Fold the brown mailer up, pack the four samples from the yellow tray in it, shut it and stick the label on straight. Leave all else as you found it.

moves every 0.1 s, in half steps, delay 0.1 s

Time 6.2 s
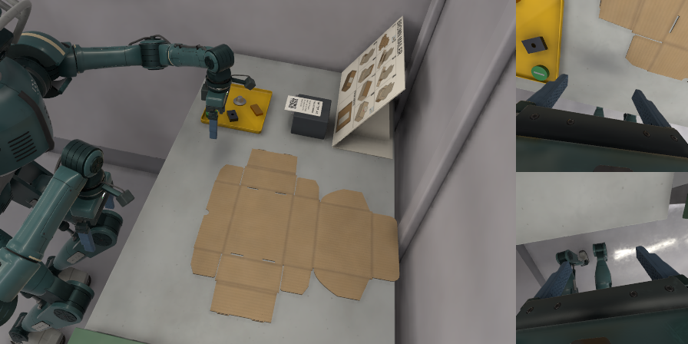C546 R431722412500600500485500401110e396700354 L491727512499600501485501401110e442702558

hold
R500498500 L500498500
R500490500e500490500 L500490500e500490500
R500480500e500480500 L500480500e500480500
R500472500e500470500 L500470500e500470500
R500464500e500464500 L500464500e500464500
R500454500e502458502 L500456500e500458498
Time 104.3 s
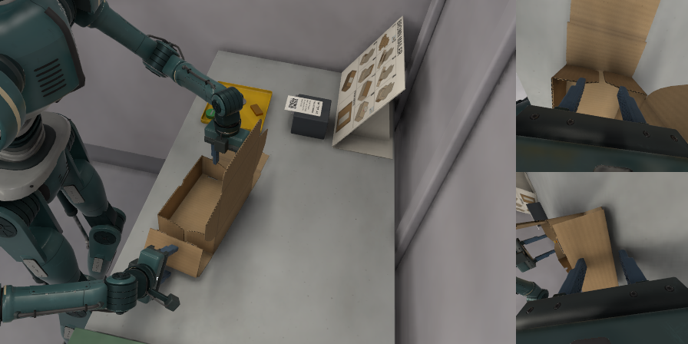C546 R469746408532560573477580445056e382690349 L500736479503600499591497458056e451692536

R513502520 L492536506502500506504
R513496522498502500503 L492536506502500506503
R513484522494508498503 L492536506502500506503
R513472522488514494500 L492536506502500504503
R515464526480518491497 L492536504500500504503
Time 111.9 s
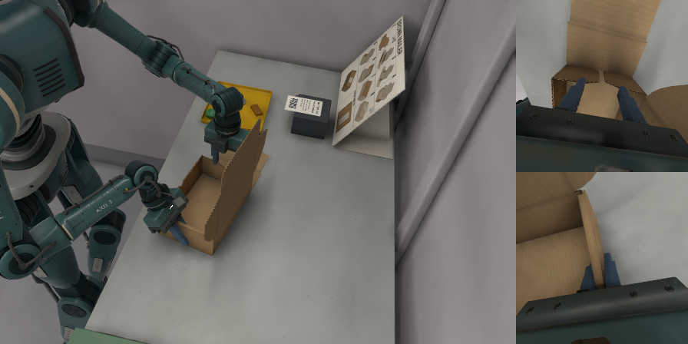C546 R477750425548585479460500408010e396711387 L500736479502600500591498458056e451692536

R502542500498500498514 L492536504500500504503
R504542500498500496503 L492536504502500506503
R504540498 L492536504502500506503
R504542496496500494497 L492536506500500506503
R504544496 L492536506500500506503
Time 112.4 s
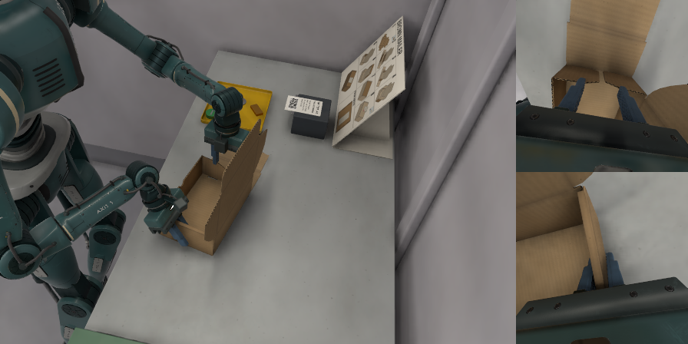C546 R477750426546587481461501408013e396711386 L500736479503600499591497458056e451692536

R504544494 L492536506502500506503
R504544494492502492497 L494536506502500504503
L494536506502500504503
R504544494492502494497 L492536506502500506503
L492536506502500506503
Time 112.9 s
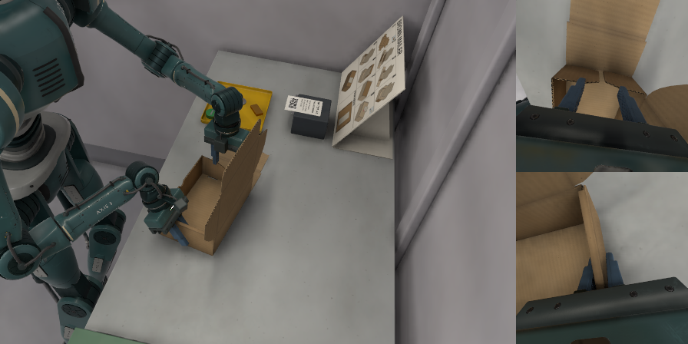C546 R477751426546587482461502408015e396711386 L500736479503600499591497458056e451692536

L492536506502500506503
L492536506502500506503
L492536506502500506503
R504544494492502492503 L492536506502500506503
R504542494 L492532506502500506503
R504526494 L492502506502500506503e502496508
R504508494492504492482 L494470508502502506493
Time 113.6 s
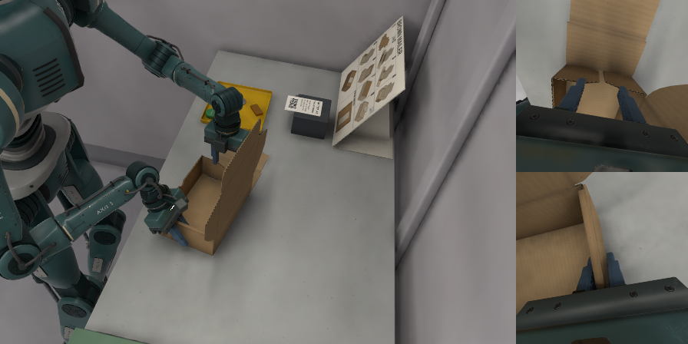C546 R477751426546587483462502408018e396711386 L499736479502600500591498458057e451692536

R504502492 L505462520500514502500
L511478538500530500481
R504502496 L515494554502542500500
R506500498498500494500 L520498562502550500487
R520498491498494494500 L522498567502556500500
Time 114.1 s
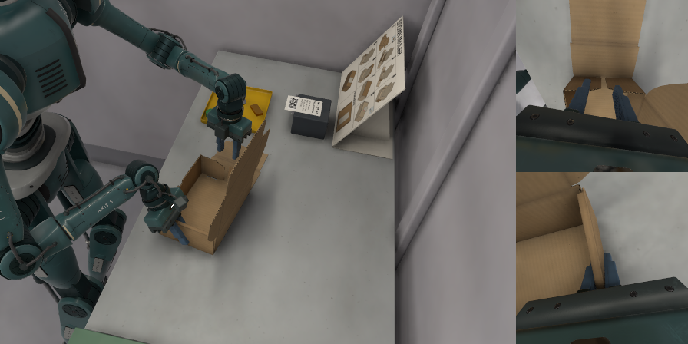C546 R477750425547586480461500408009e396712386 L501730489500600501578500437035e453687546

R538498483498488496500 L522498573502558502485
R549500479500482498500e533486471 L526500575502562502500
R557502477500480498500 L526504575502562500488
R561500476500478498500 L524518569502562500500
R559500478500478500500 L522536559502562500493
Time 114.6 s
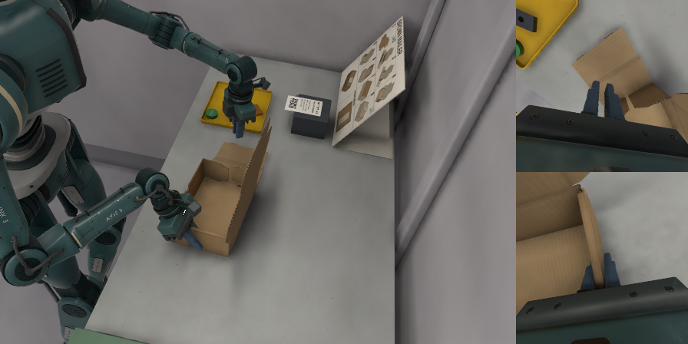C546 R489749421551585486475500403009e404708380 L508730509500600502532502405003e451679558

R554500481500480500500 L519550544504558500500
R546500483500484498500 L513558528504552500500
R528506491500490498500 L508556516502534500500
R508510498 L506548512
L502528508500502500500
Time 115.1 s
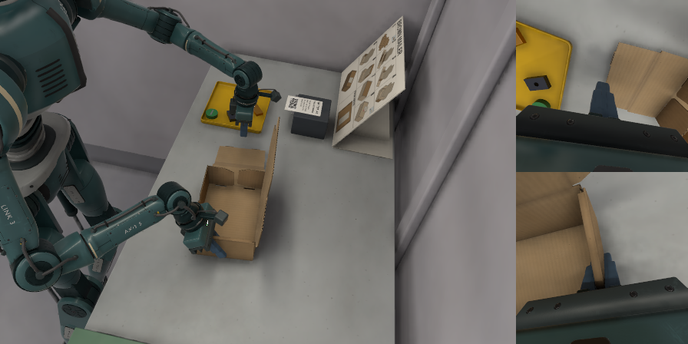C546 R500750417552585494489500401009e410705377 L511743518500600504489504401000e450680559

L500510502
hold
hold
L502526502
L504546506
L502544504
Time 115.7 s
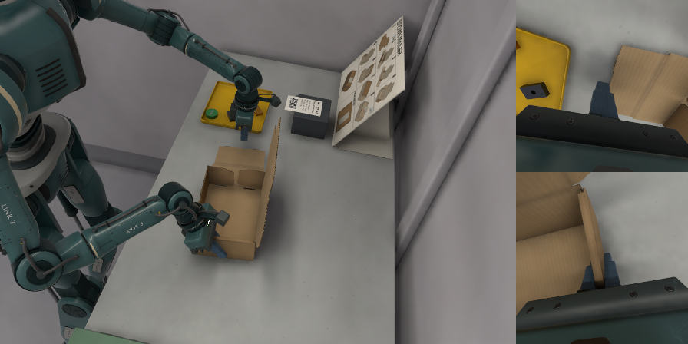C546 R500750417552585494489500401009e410705377 L512749519500600504489504401000e450682557

L500528498
L500516492
L500506488
L498506482
L497506478e504498496
